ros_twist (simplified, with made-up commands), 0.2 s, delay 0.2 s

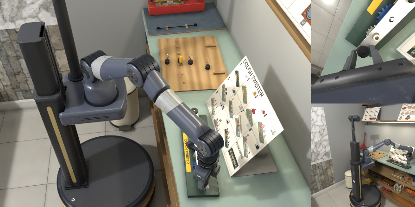R 428 -529 78, -1 0 -100, 64 77 -1, 39. Base. Camera 192 -1176 1162, 7 70 -71, 99 -12 -2

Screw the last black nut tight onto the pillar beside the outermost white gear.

twist: {linear: {x: 0.003, y: 0.000, z: 0.001}, angular: {x: 0.01, y: 0.02, z: 1.84}}
gripper: {position: 0.039}
cmd_vel: {linear: {x: 0.000, y: 0.000}, angular: {z: 0.00}}
